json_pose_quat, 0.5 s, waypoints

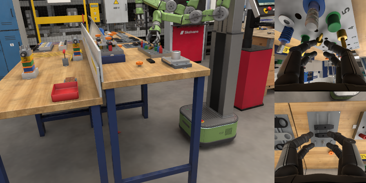R 529 -414 1069, 0 0 -100, 0 100 0, 36, tips 19 -26 146, 18 26 147, -18 26 147, -18 -26 146. L 548 -25 951, 40 45 -80, -75 67 0, 18, tips 18 17 147, 18 -17 147, -18 -17 146, -18 17 146. Base. Camera 1121 1596 1225, -24 -90 -37, -96 27 -4
{"right": {"position": [0.529, -0.414, 1.069], "rotation": [0.001, 0.001, -1.000, -0.001], "gripper": 0.036, "thumb": [0.019, -0.026, 0.146], "index": [0.018, 0.026, 0.147], "middle": [-0.018, 0.026, 0.147], "ring": [-0.018, -0.026, 0.146]}, "left": {"position": [0.548, -0.025, 0.951], "rotation": [0.288, -0.388, 0.866, 0.131], "gripper": 0.018, "thumb": [0.018, 0.017, 0.147], "index": [0.018, -0.017, 0.147], "middle": [-0.018, -0.017, 0.146], "ring": [-0.018, 0.017, 0.146]}, "base": [0.000, 0.000, 0.000]}

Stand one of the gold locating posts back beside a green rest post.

{"right": {"index": [0.018, 0.026, 0.146]}, "left": {"position": [0.548, -0.025, 0.932], "rotation": [0.288, -0.387, 0.866, 0.131]}, "base": [0.000, 0.000, -0.001]}
